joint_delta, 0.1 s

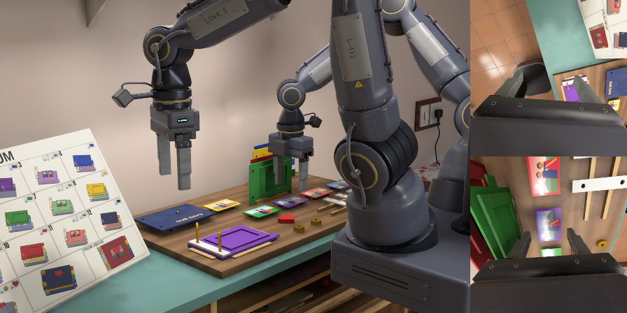R joints -10 49 12 93 -37 52 -45, 487 -61 81, 0 0 -100, -100 -1 0, 68. L joints 4 0 -27 106 -19 64 -134, 321 431 230, 0 0 -100, 94 -34 0, 96. Torso joints 580. Base. Camera -524 1078 519, 71 -67 -24, -69 -73 -2

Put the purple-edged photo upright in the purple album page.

R501513493504493483506500 B500500500
